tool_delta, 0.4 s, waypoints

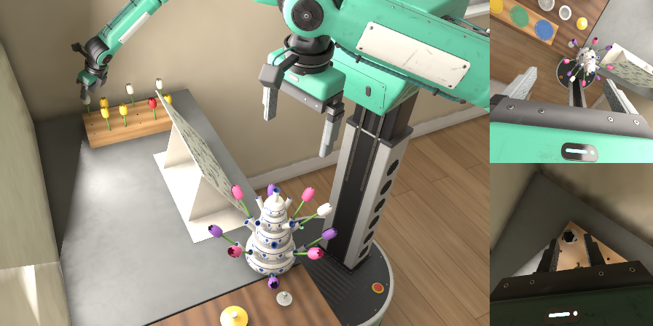R -543 909 1315, -42 90 15, 38 2 92, 41. L 92 442 547, -1 100 0, -68 -1 73, 110. Base. Camera 1862, 1 69 73, 100 -2 0

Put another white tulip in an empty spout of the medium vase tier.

R500498544499500500493 L501500500 B500500500
